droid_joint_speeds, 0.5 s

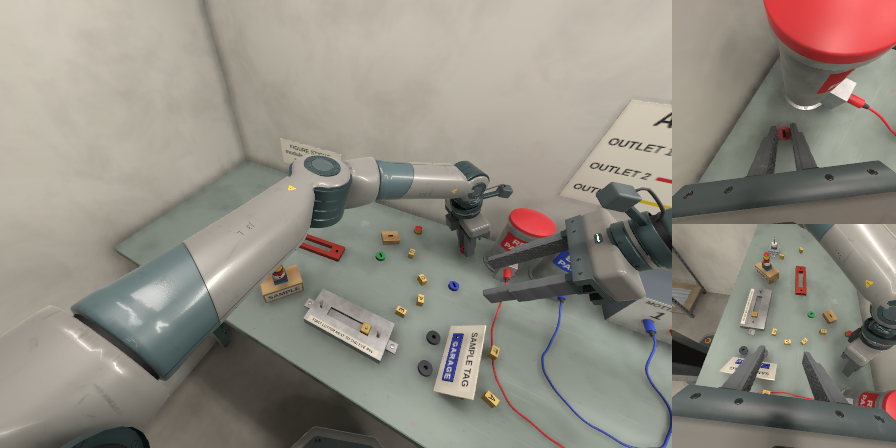R joints 44 66 -24 140 -82 82 -4, 431 -236 1051, 20 53 -82, 93 -36 0, 69. L joints 85 -16 -101 51 -86 58 -6, 662 -295 873, 11 -35 -93, -95 -31 0, 23. Torso joints 706. Base. Head 8 44. Camera 137 8 1435, 71 10 -70, 14 -99 0

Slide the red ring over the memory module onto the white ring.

[0.00, 0.00, 0.00, 0.00, 0.00, 0.00, 0.00, 0.46, 0.05, 0.01, 0.03, 0.03, 0.02, 0.04, 0.02, 1.00, 0.000, 0.000, 0.000, 0.000, 0.00, 0.00]
